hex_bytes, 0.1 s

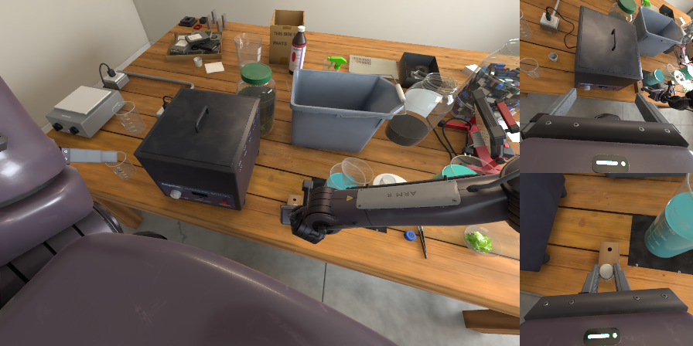R 114 634 301, 1 81 58, 100 0 -3, 26. L -324 311 257, 40 73 55, 92 -29 -28, 110. Base. Camera 729, 0 82 57, 100 0 0

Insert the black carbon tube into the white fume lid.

85985978C7E47FD82BFF1800800800800800800000800800800
